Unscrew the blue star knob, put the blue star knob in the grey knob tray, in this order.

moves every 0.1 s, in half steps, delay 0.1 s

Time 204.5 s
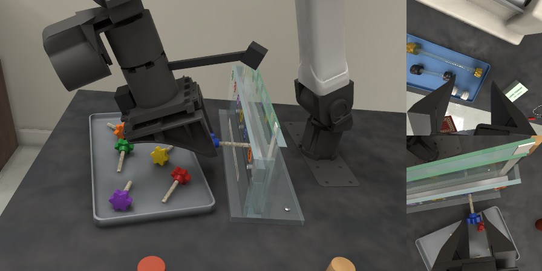C532 R512575358540592499499499400027 L494567229501600501512501401075

R501498486409506497500
R501496481390508498500
R505496479381510499500
R506496481383512498500
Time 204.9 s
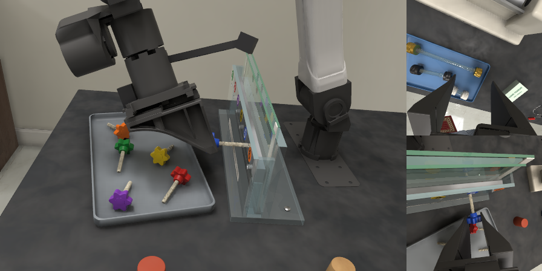C532 R512574356540576449498445416026 L494567229501600501512501401075

R508500485413510495500
R509502488458506493524
R514508492513500491500
R512512498554496491500
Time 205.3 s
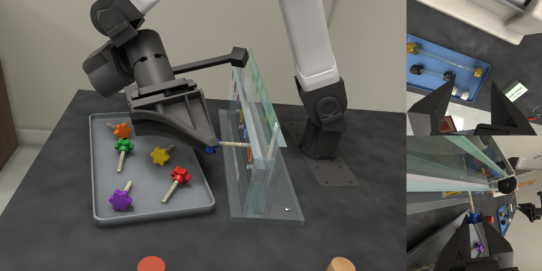C532 R511572355536547419496414448044 L494567229501600501512501401075

R507512505589492497500
R502504512608492502500
R494500515620490507500
R490498515614490509492
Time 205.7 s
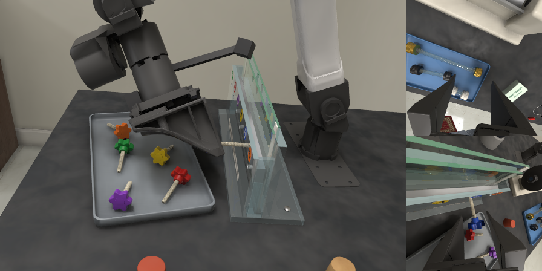C532 R514575356543580459495456410050 L494567229501600501512501401075

R492494511582494508500
R496496505539498501476
R501498497487500498500
R500500491446502497500
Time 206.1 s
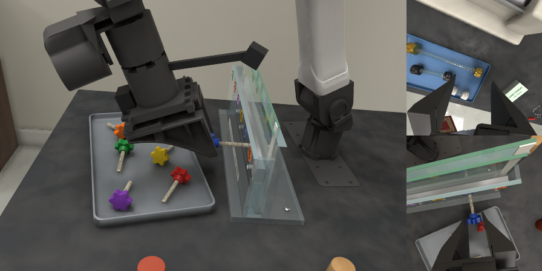C532 R513575358540591498499499400027 L494567229501600501512501401075

R501498486408506498500
R502496483388510499500
R504496482379510500500
R506496481384512497500
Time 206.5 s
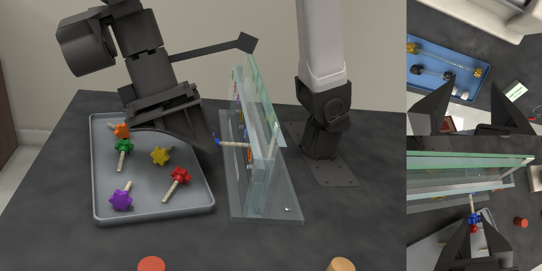C532 R512574356540576448498445417026 L494567229501600501512501401075

R506500485417510495500
R508502489458504493524
R512508493512498493500
R512510498554496491500
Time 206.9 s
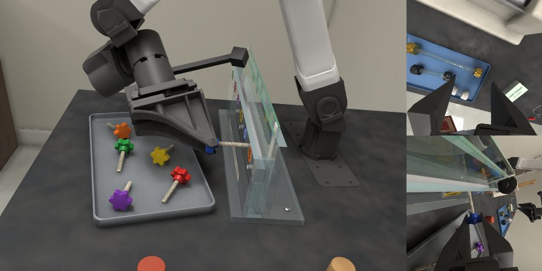C532 R511572355536547419496414448039 L494567229501600501512501401075

R507510505589494497500
R501502511608492502500
R492500514617490507500
R490498515614492509492
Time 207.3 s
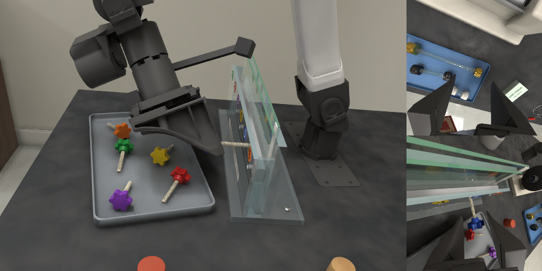C532 R514575356543580459495457410050 L494567229501600501512501401075

R494494510581494506500
R498496505539498501470
R501500497487500498500
R500500491444502498500
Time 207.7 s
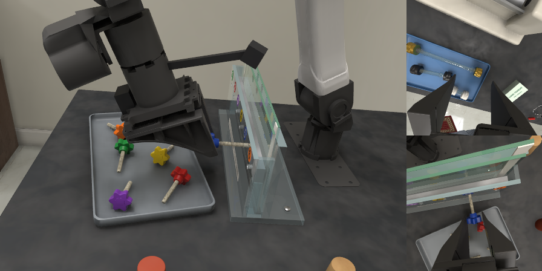C532 R512574358541591498499499400027 L494567229501600501512501401075

R500500487409506500500
R500498484389508501500
R502498483381510499490
R504498482383510498500
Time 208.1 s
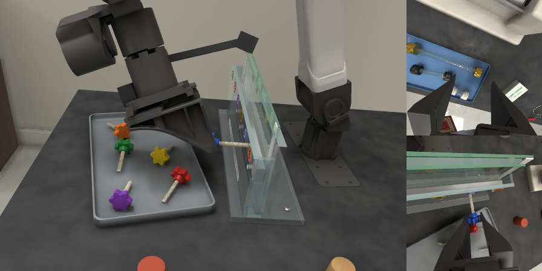C532 R512573356539576449497445416026 L494567229501600501512501401075

R505500484416510496500
R508504489460506494524
R511508492512500493500
R511510496553498492500
